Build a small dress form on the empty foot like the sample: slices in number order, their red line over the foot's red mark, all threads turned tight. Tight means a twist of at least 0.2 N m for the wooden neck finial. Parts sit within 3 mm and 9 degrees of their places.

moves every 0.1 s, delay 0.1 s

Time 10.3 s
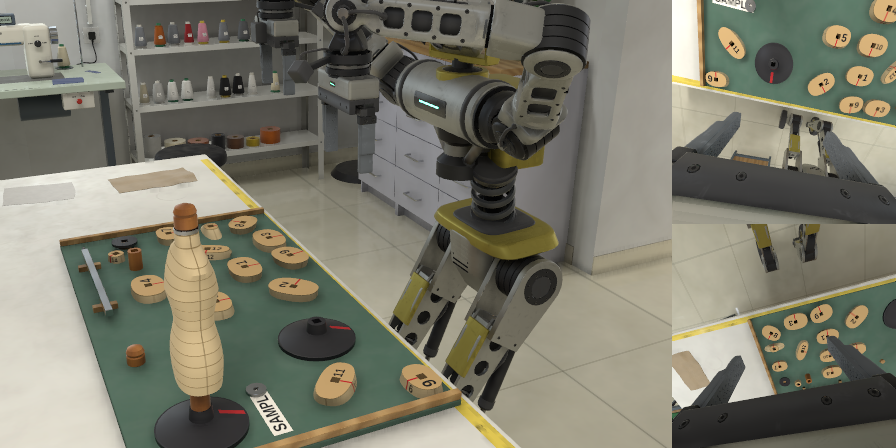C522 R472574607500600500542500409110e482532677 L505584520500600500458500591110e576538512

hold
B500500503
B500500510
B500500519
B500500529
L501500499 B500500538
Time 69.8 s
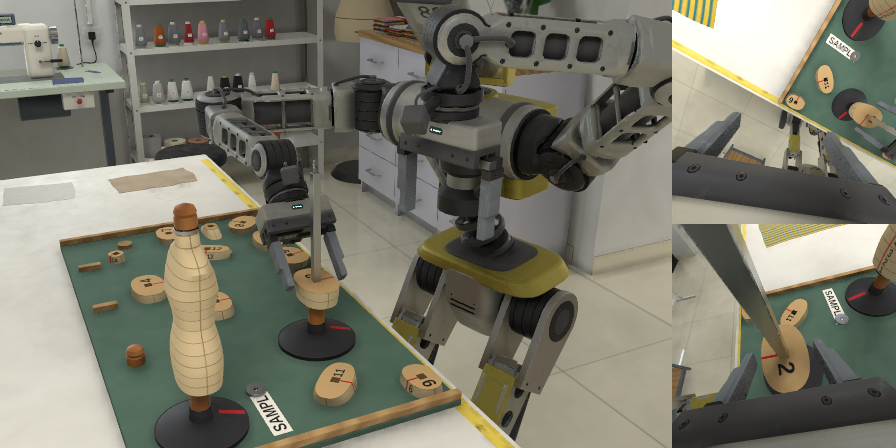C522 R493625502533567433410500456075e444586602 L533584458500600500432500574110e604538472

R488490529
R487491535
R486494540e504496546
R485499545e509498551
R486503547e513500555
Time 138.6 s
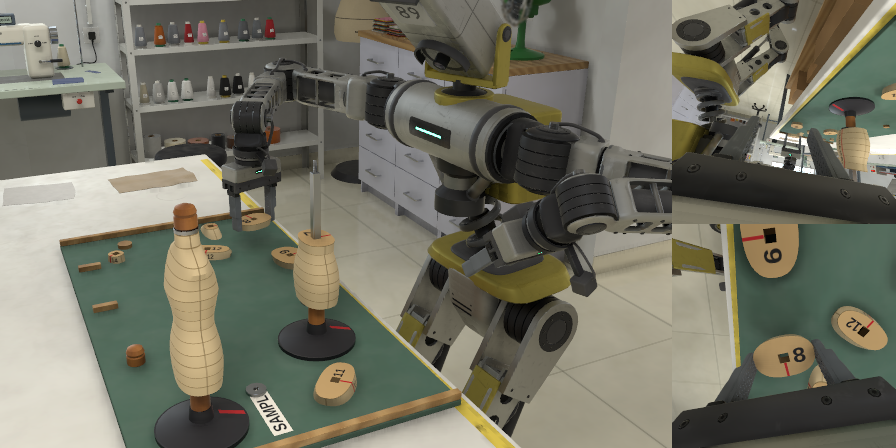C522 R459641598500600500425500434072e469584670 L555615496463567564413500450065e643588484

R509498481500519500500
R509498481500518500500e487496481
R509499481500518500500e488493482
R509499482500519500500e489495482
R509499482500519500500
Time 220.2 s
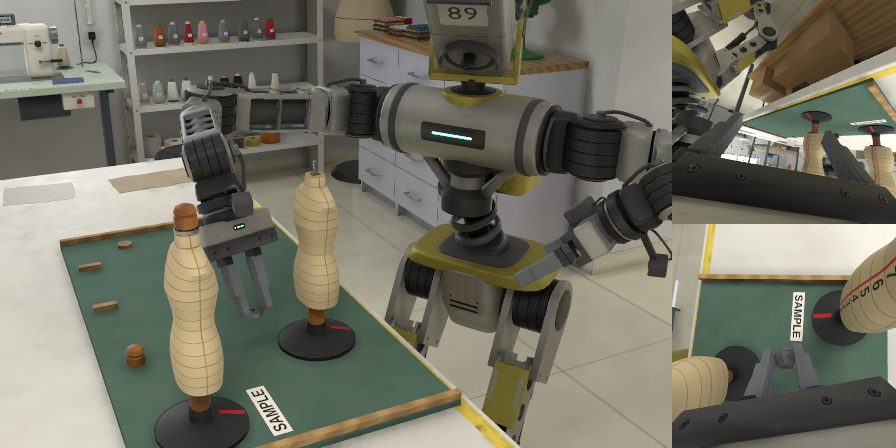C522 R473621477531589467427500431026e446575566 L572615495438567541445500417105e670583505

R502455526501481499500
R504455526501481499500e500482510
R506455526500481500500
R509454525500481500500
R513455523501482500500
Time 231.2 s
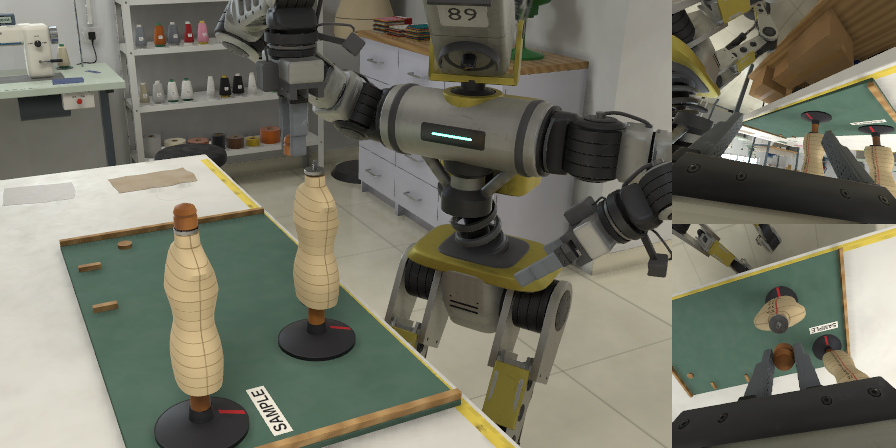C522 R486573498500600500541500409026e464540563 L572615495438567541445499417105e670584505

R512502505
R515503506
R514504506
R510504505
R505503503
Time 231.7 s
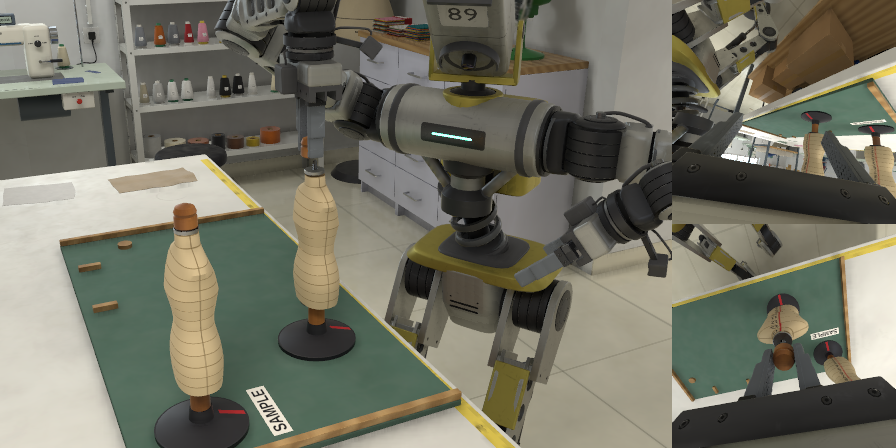C522 R492575501500600500541500409026e464539564 L572615495438567541445499417105e670584505

hold
hold
hold
R500501500
R501502500
R500503500
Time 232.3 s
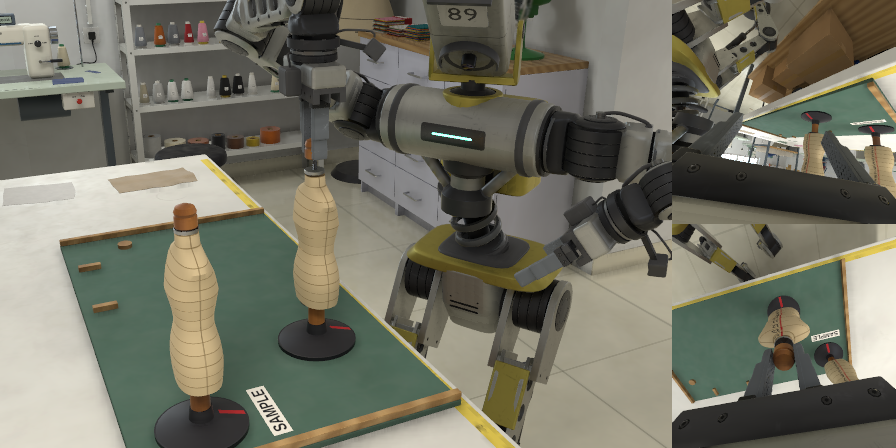C522 R493576502500600500541500409026e463539564 L572615495438567541445499417105e670584505

R500503500
R500504500
R500504500
R500505500
R500505500
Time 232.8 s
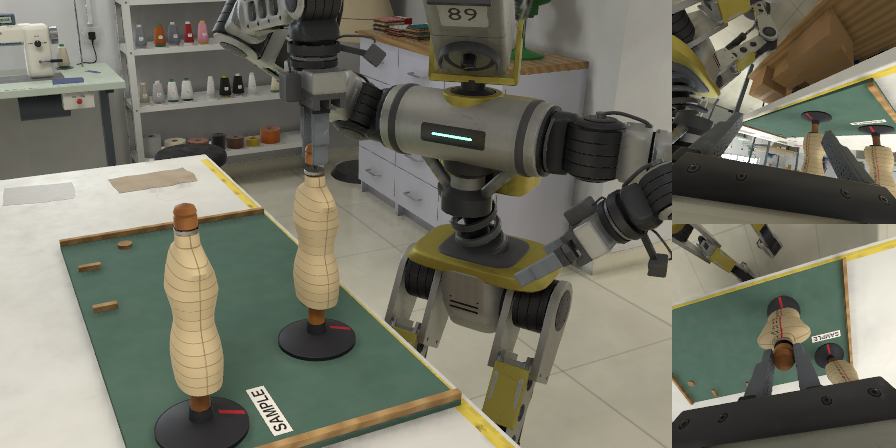C522 R493578501500600500541500409026e463540564 L572615495438567541445499417105e670584505

R500504500
hold
hold
R500501499500522500500
R500502499500544500500e506490504
R500502500500552500500
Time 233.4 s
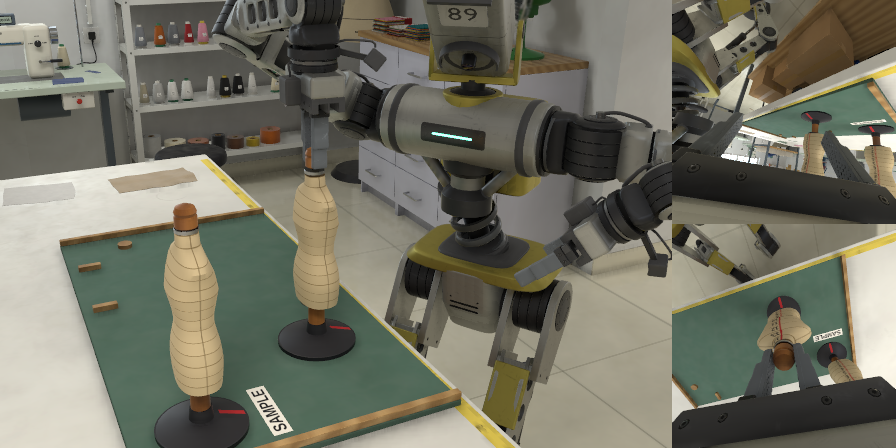C522 R493579502500600500529500404026e462540565 L572615495438567541445499417105e670584505

R500502500500552500500
R500502500500553500500e508488505
R500502499500553500500
R500502500500552500500
R499502500500552500500e510488506
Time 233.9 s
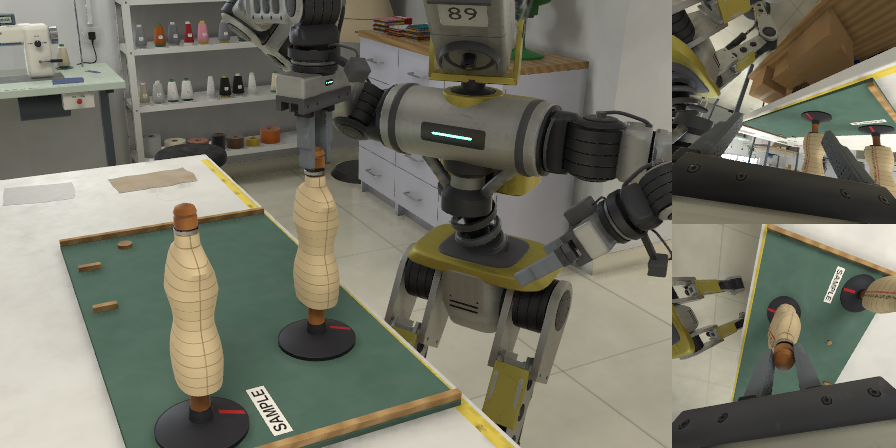C522 R493579501500600500436500423026e466534567 L572615495438567541445499417105e670584505

R499502500500553500500
R500502500500553500500
R500502500500553500500
R500502500500553500500e515488504
R500502500500552501500
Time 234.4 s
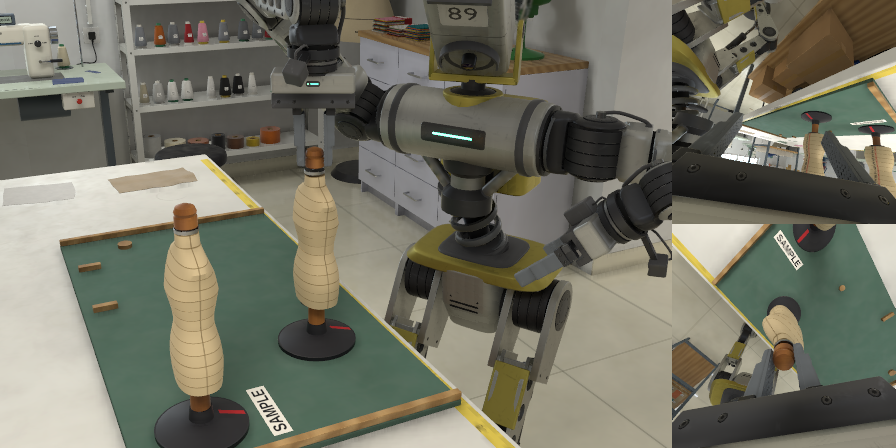C522 R493579502500600500401500511026e472528570 L572615495438567541445499417105e670584505

R500502499500552500500e509493501
R499502500500553500500e501499499
R499502500500553500500e500500499
R500502500500552500500e500500499
R500502500500552500500e498501499
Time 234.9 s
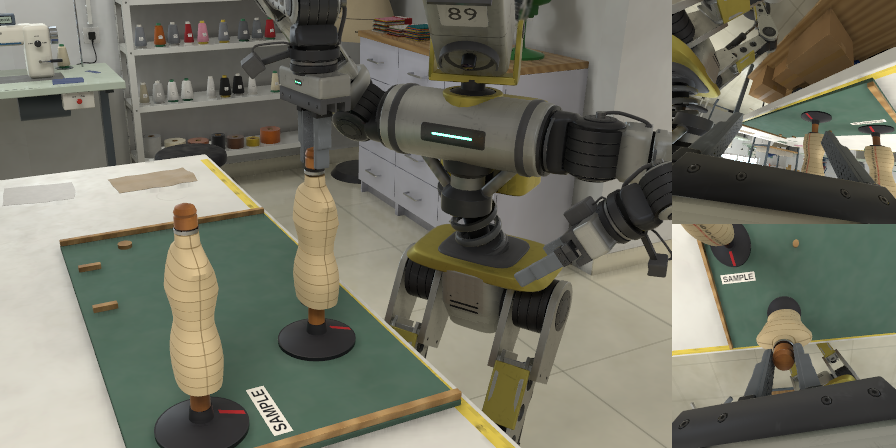C522 R493579502500600500454500589026e476525571 L572615495438567541445499417105e670584505

R500502500500553500500e500500499
R499502500500553500500e502499500
R500502499500553500500
R500502499500549500500
R500502500500531500500
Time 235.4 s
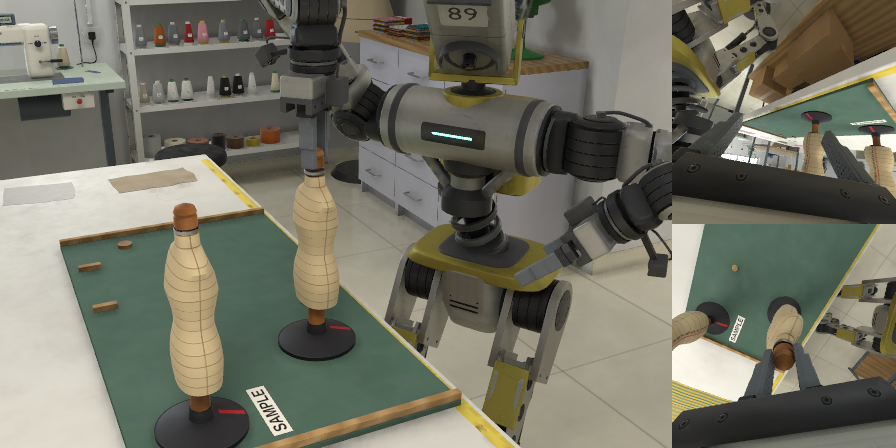C522 R493579501500600500549500587026e477524572 L572615495438567541445499417105e670584505

hold
hold
hold
R500500500
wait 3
R500500500500500500512
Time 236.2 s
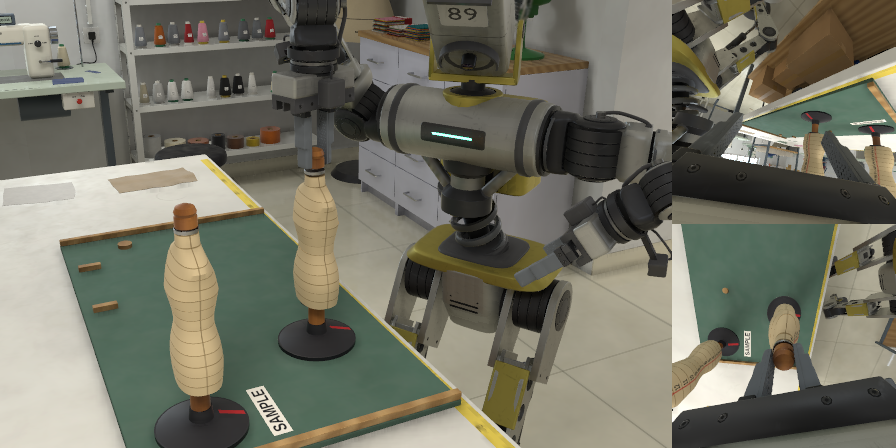C522 R493579502500600500571500571026e480522572 L572615495438567541445499417105e670584505

hold
hold
hold
R500500500500492500500
R500501500500472500500
R500502499500456500500
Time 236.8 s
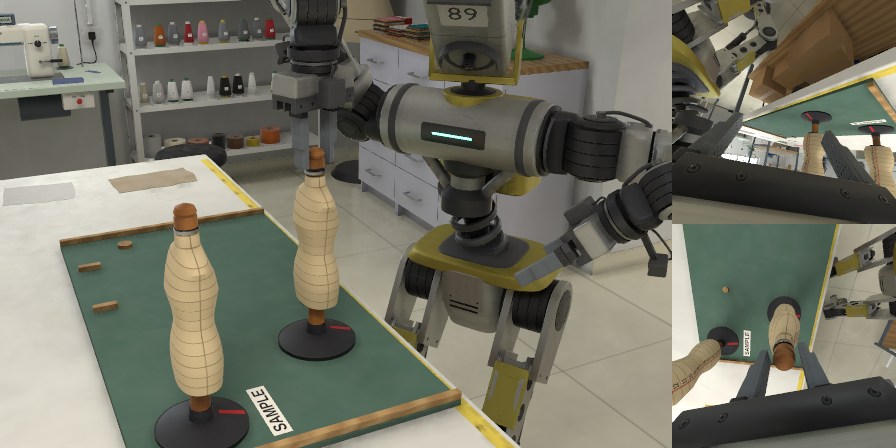C522 R493579502500600500567500574038e479522572 L572615495438567541445499417105e670584505

R500501500500450500500
R500500500500449500500
R500500500500449500500
R500500500500450500500e490510496
R500500500500450500500
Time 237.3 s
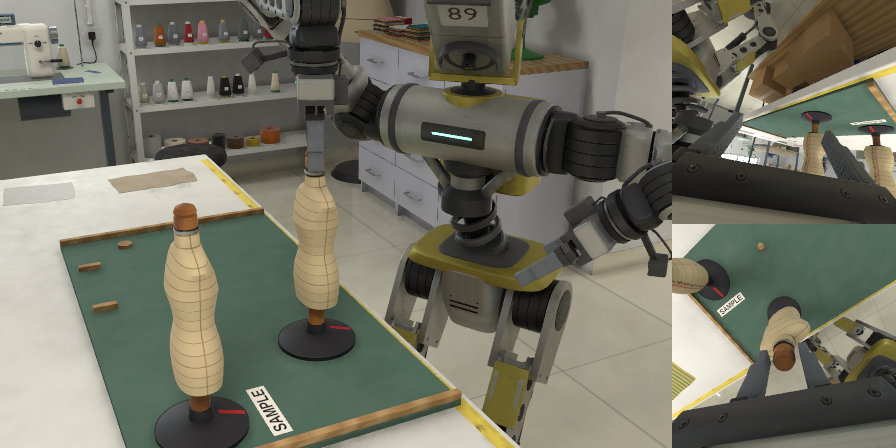C522 R493579501500600500483500599038e471529570 L572615495438567541445499417105e670584505

R500500500500449500500
R499500500500449500500
R500500500500449500500
R500500500500449500500e494508495
R500500500500449500500
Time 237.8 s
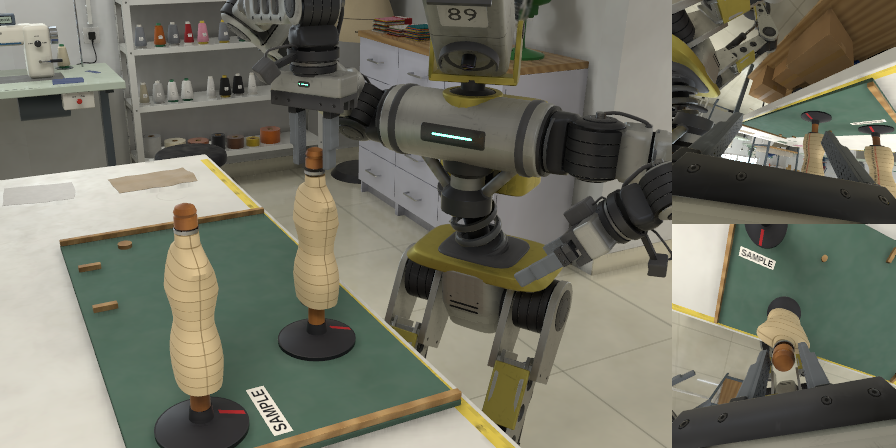C522 R493579502500600500409500542038e466535567 L572615495438567541445499416105e670584505

R500500500500449500500
R500500500500450500500
R500500500500450500500
R500500500500449500500
R500500500500449500500e497508495
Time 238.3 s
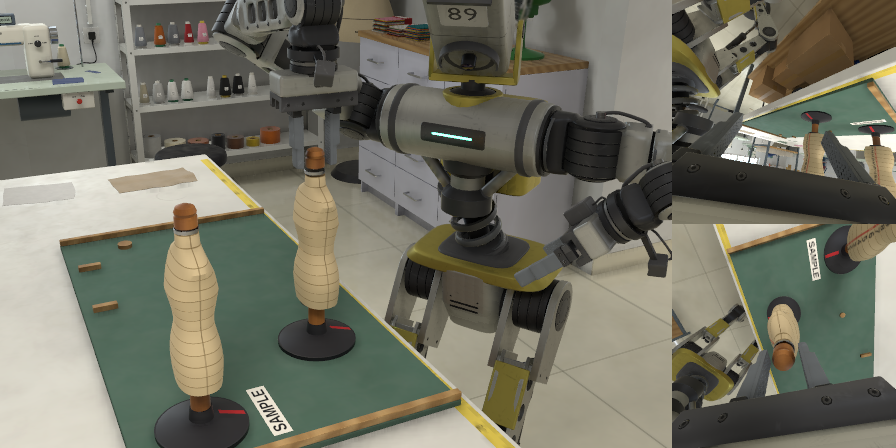C522 R493579501500600500413500450038e462541564 L572615495438567541445499417105e670584505

R500500500500449500500
R500499500500449500500e498506496
R500500500500449500500e500500499
R501500500500449500500
R501499500500449500500e501499500
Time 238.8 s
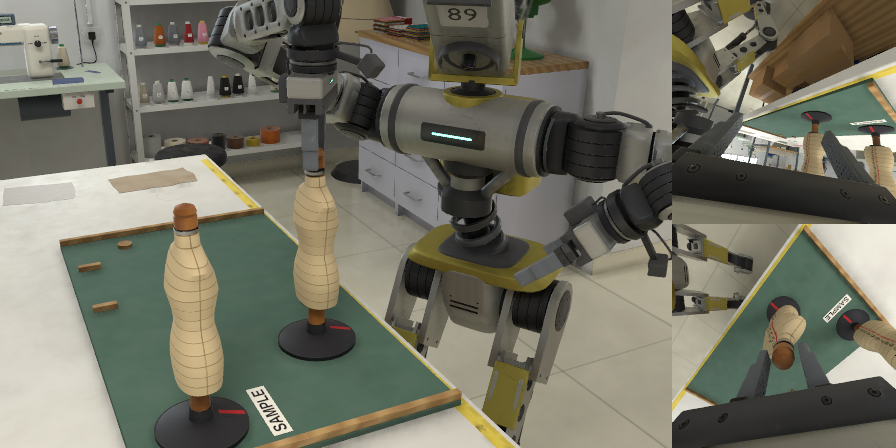C522 R493579501500600500492500400038e461544563 L572615495438567541445499416105e670584505

R499500500500449500500
R500500500500449500500e501498500
R500500500501449500500e501498500
R500499500500449500500e501497500
R500500500500449500500e501498501
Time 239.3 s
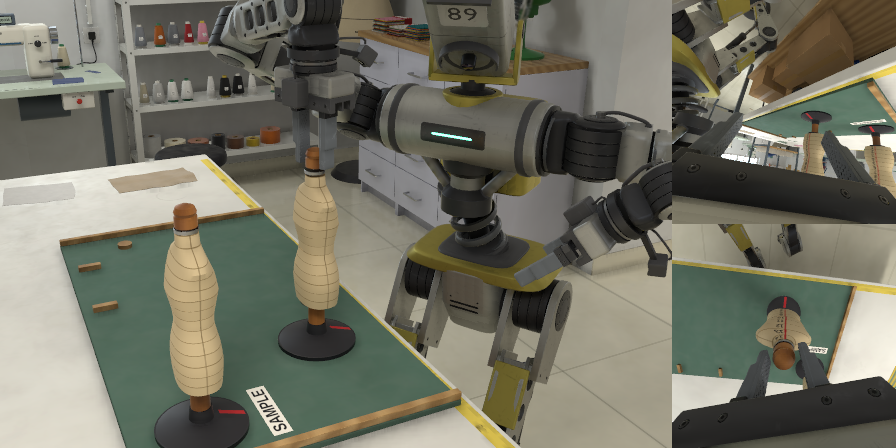C522 R493579501500600500578500437038e461544562 L572615495438567541445499417105e670584505

R500500500500457500500
R500500500500477500500
hold
hold
R500500500500500500462
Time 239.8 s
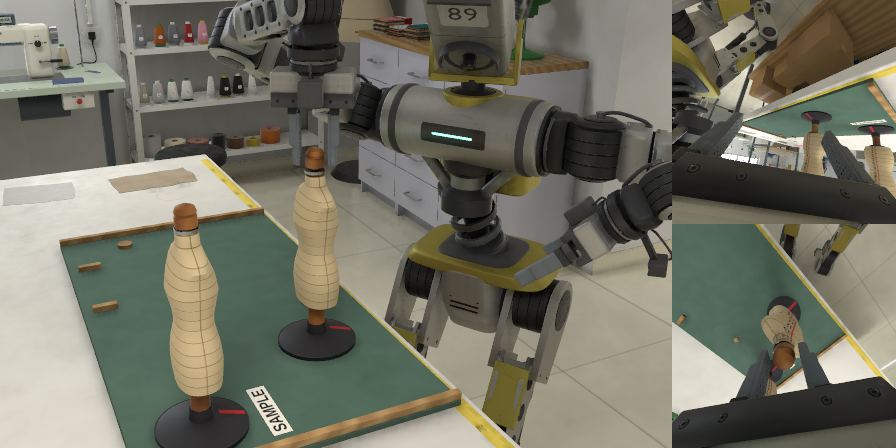C522 R493579501500600500600500491038e460545562 L572615495438567541445500417105e670584505

hold
hold
hold
R500500500500502500500
R500500500500519500500
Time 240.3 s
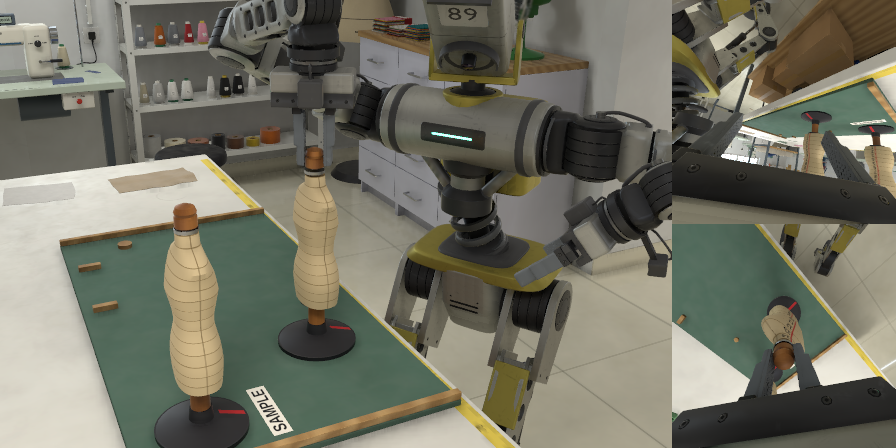C522 R493579501500600500600500491026e460545562 L572615495438567541445499417105e670584505

R500500500500540500500
R500500500500551500500e505489506
R500500500500553500500
R500500500500553500500
R500500500500554500500e507488505
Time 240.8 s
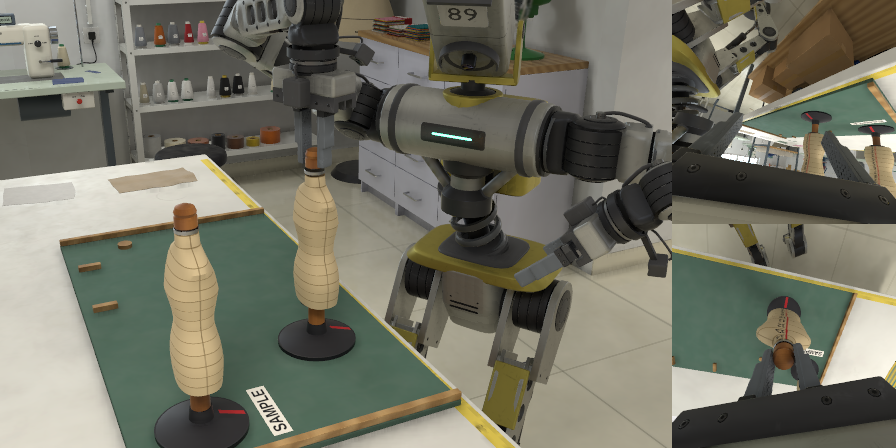C522 R493579502500600500570500429026e462541564 L572615495438567541445499416105e670584505

R500500500500554501500
R500500500500554501500
R500500500500553500500e508488506
R500500500500553500500
R500500500500554500500
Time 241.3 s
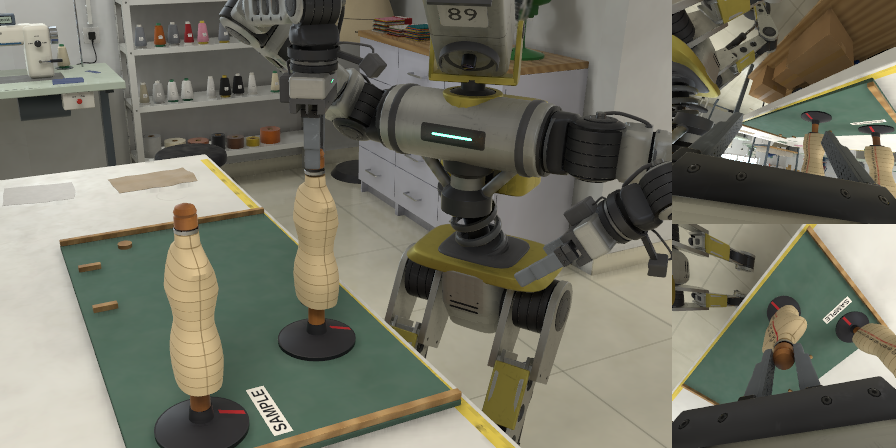C522 R493579501500600500477500403026e466535567 L572615495438567541445499417105e670584505

R500500500500554500500e511487505
R500500500500554500500
R500500500500554501500
R500500500500553501500
R500500500500553500500e515488505
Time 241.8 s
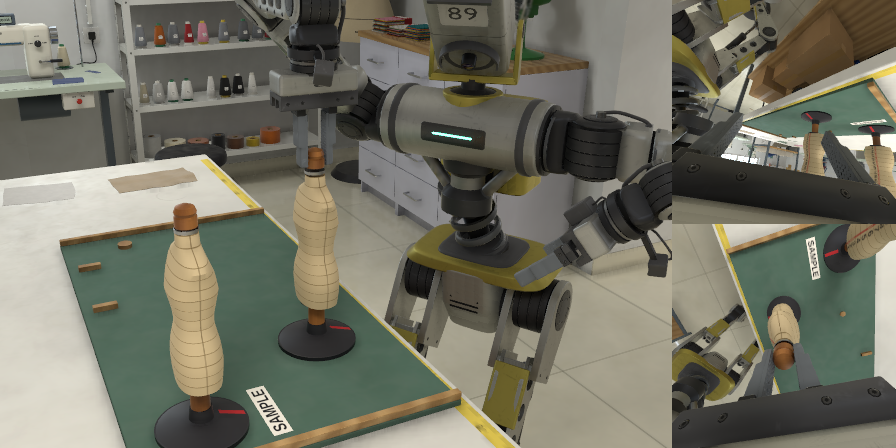C522 R493579502500600500405500469026e472528570 L572615495438567541445499417105e670584505

R500500500499554500500e511491504
R500500500500554501500e504497501
R500501500500554500500e501499500
R499501500500554500500e500500500
R500501500500553500500e501499500
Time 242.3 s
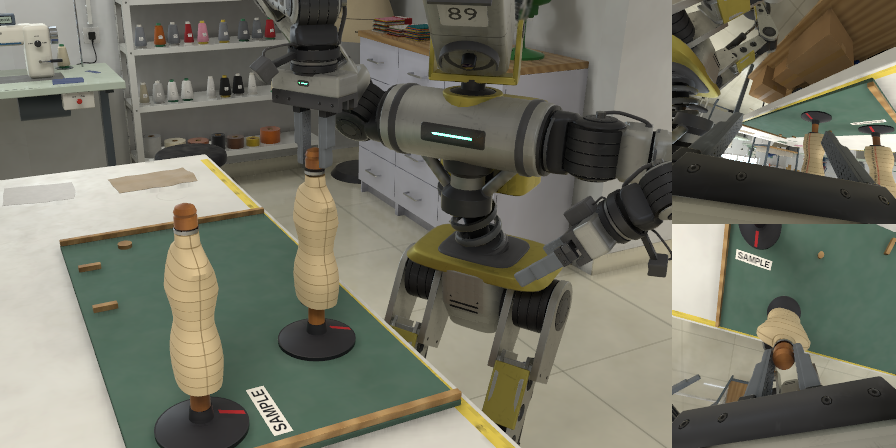C522 R493579502500600500424500565026e476525571 L572615495438567541445499417105e670584505

R500501499500553500500e502499500
R500501500500554501500e501500499
R500501500500554500500e498502499
R499501500500554500500e499501500
R499501500500554500500e501499500
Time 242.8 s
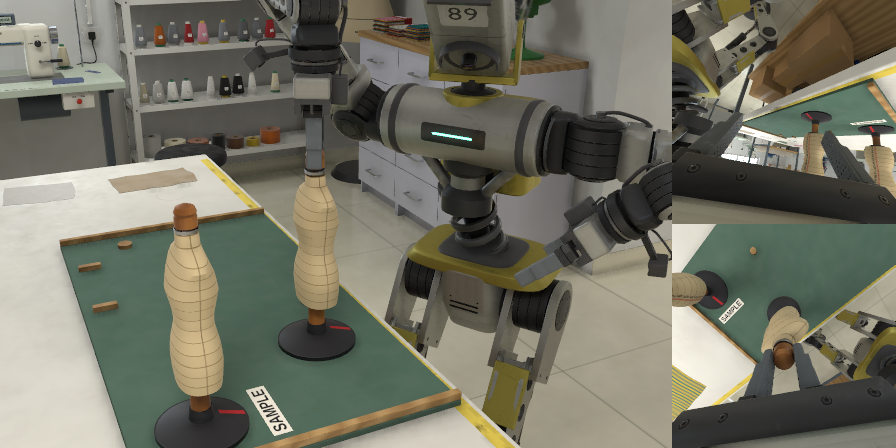C522 R493579502500600500504500600026e476525571 L572615495438567541445499416105e670584505

R500501500500554500500
R500501500500552500500
R500501499500535500500
R500501499500514500500
hold
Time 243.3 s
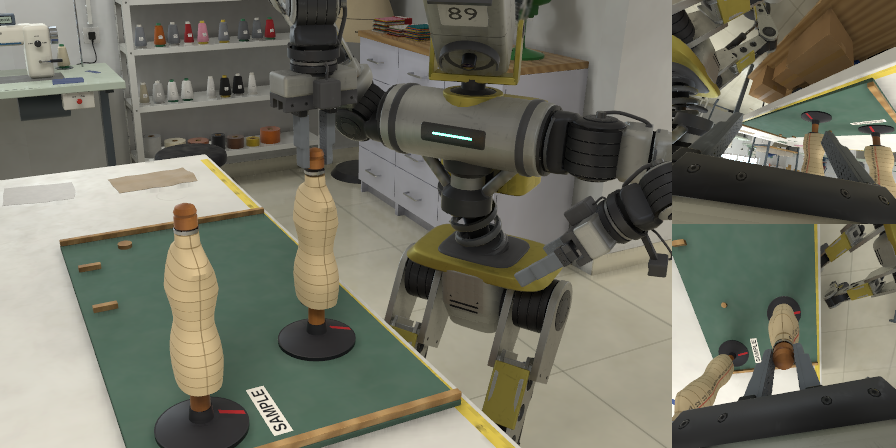C522 R493579502500600500587500550026e480522572 L572615495438567541445499417105e670584505

hold
R500501500500500500512
hold
hold
hold
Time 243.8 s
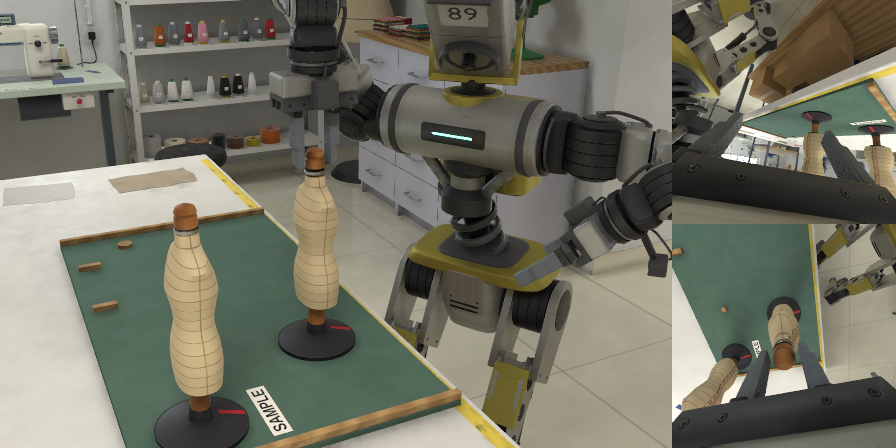C522 R493579501500600500588500547038e480522572 L572615495438567541445499417105e670584505

R500499500500498500500
R500499500500481500500
R500500500500460500500
R500500500500449500500
R500500500500447500500
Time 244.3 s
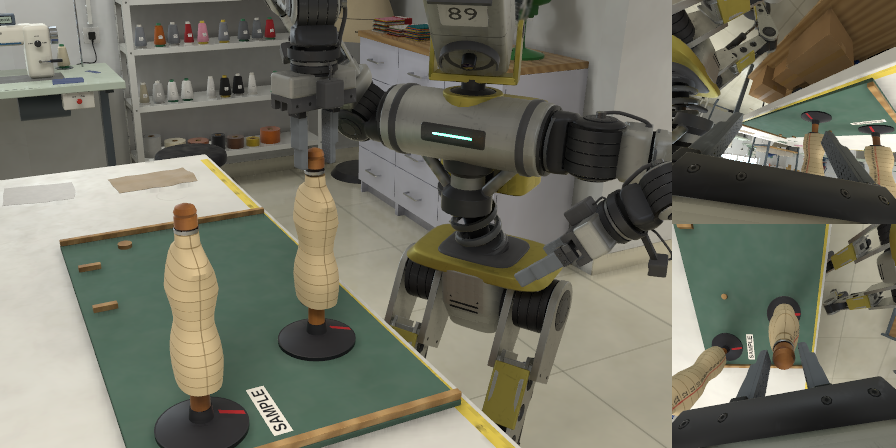C522 R493579501500600500570500571038e477524572 L572615495438567541445499417105e670584505

R500500500500447500500
R500500500500446500500
R500500500500446500500e489511496
R500501500500447500500
R500500500500447500500
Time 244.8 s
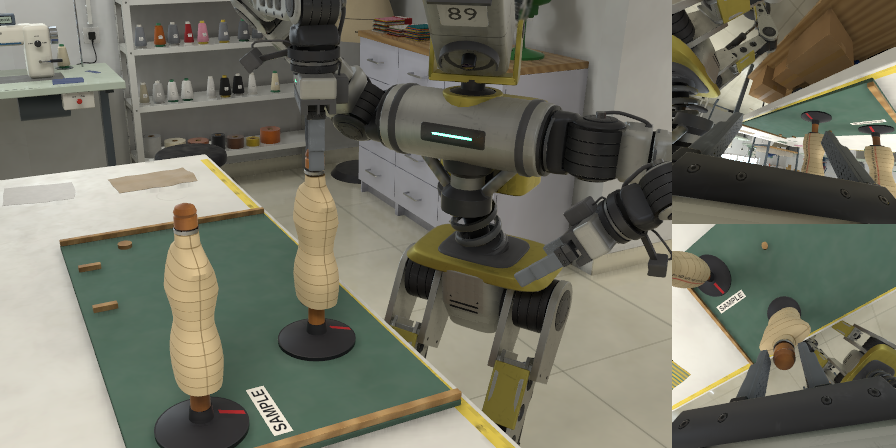C522 R493579501500600500477500597038e470530569 L572615495438567541445499416105e670584505

R500500500500446500500
R500500500500446500500e492510495
R500500500501447500500
R500500500501447500500
R500500500500447500500
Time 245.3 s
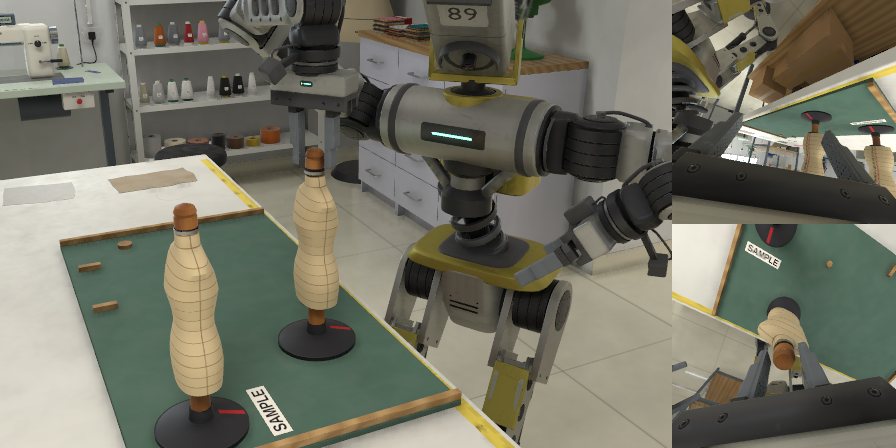C522 R493579502500600500405500532038e465537566 L572615495438567541445499416105e670584505

R500500500500446500500
R500500500500446500500e495509496
R500501499500447499500
R500501500500447500500
R500500500500446500500e498506497
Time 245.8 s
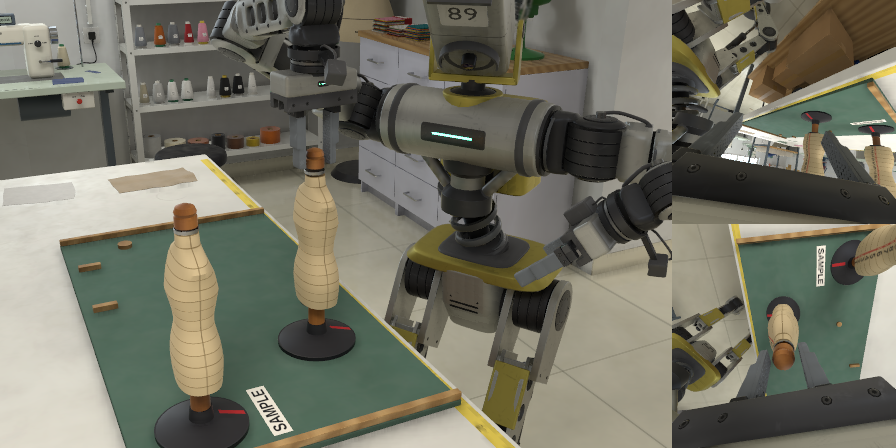C522 R493579501500600500423500436038e461543563 L572615495438567541445499417105e670584505

R500500500501446500500e501500500
R500500500500447500500e501498500
R501500500500447500500e500498500
R500500500500446500500
R500500500500446500500e500500500
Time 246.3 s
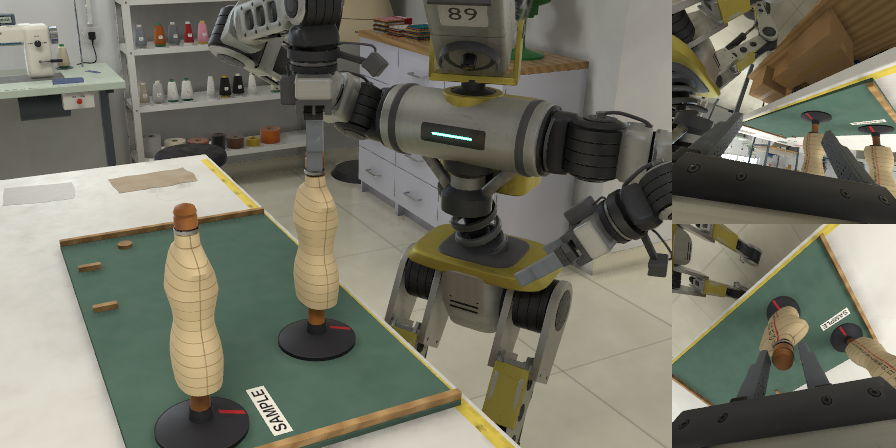C522 R493579501500600500503500400038e461544563 L572615495438567541445499417105e670584505

R500500500500446500500
R500499501500446500500e501499500
R499500500501447500500e501499500
R500500500500448500500
R501500500500464500500
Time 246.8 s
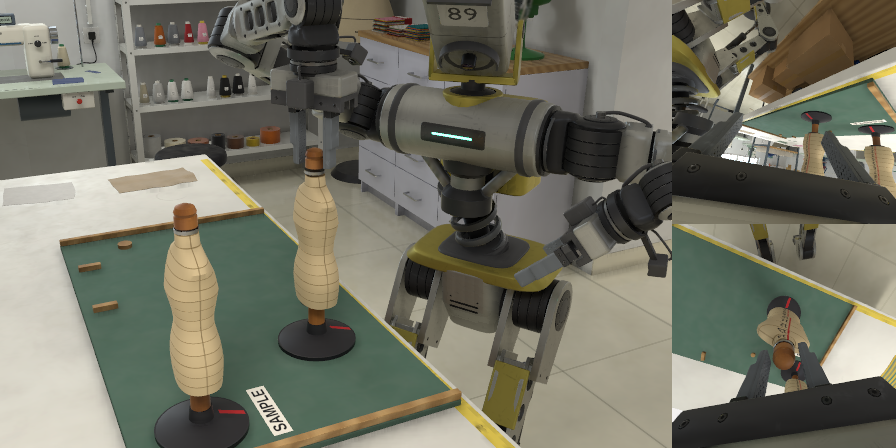C522 R493579501500600500591500459038e460544562 L572615495438567541445499417105e670584505

R500501500500486500500
R500500500
hold
R500500500500500500462
hold
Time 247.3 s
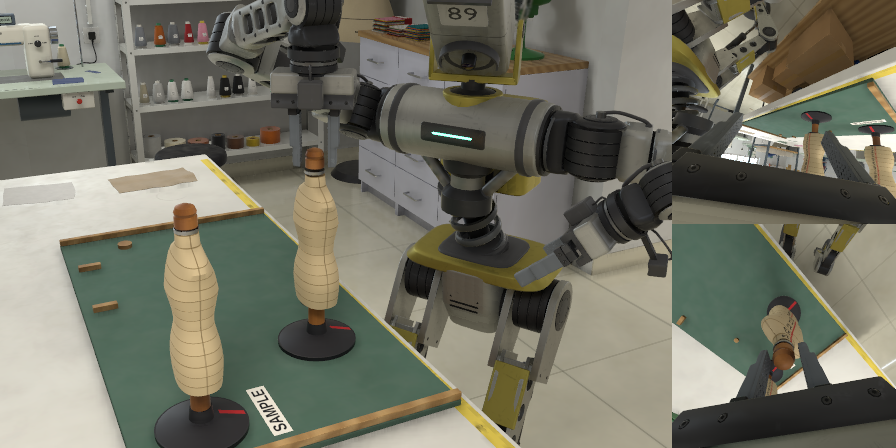C522 R493579501500600500600500490038e460546561 L572615495438567541445499417105e670584505

hold
hold
R500500500500502500500
R500500500500519500500
R500500500500540500500e504490505
R500500500500551500500
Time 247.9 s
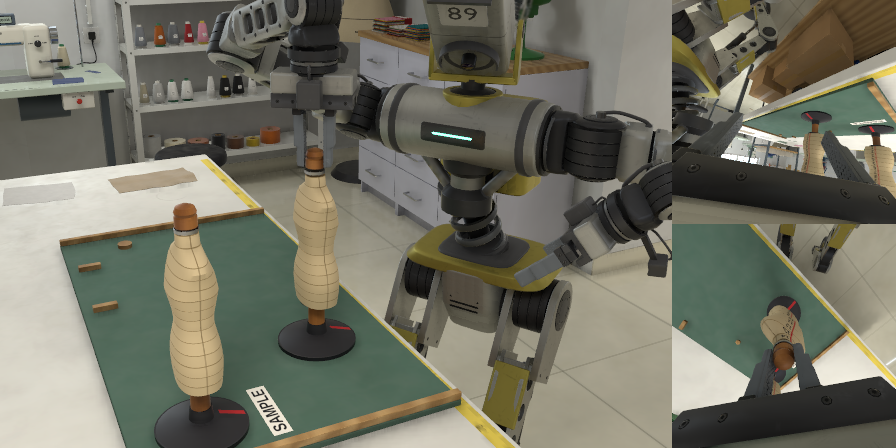C522 R493579501500600500598500479026e460546562 L572615495438567541445499417105e670584505

R500500500500553500500
R500500500500553500500e505489505
R500500500500554500500
R500500500500554500500
R500500500500554500500e508488506
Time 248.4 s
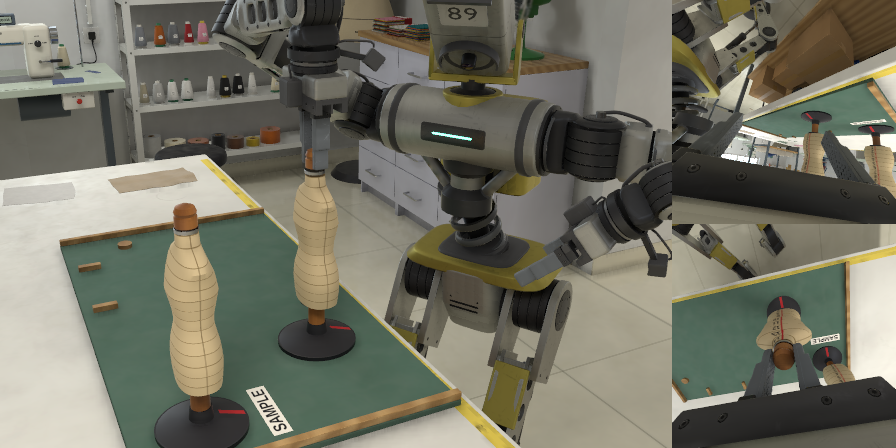C522 R493579502500600500536500407026e462540565 L572615495438567541445499417105e670584505

R500500500500554500500
R500500500500553500500
R500500500500553500500e509488505
R500500500500554500500
R500500500500554500500
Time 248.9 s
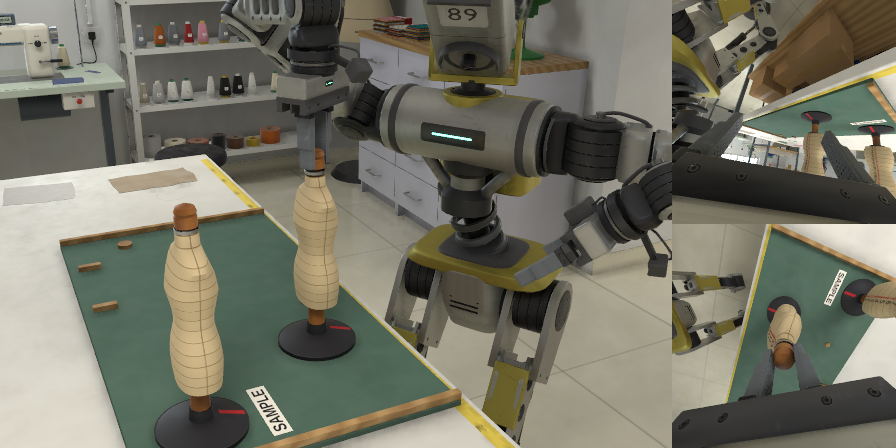C522 R493579502500600500440500420026e467534568 L572615495438567541445500417105e670584505

R500500500500554501500e512487504
R500500500500554501500
R500500500500553500500
R500500500500553500500e516488504
R500500500500554500500
